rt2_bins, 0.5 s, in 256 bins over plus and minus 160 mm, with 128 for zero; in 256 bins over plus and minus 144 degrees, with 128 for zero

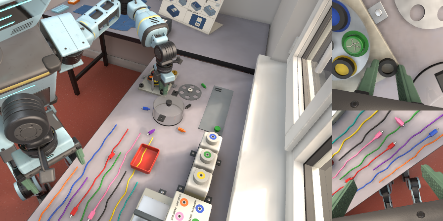R 498 9 199, 0 0 -100, 0 -100 0, 110. L 293 553 26, 0 0 -100, 96 -28 0, 30. Base. Camera 858 3 732, -48 49 -73, 67 74 6

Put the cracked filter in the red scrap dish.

0 128 128 128 128 128 128 0 128 128 139 128 128 128 151 128 128 128
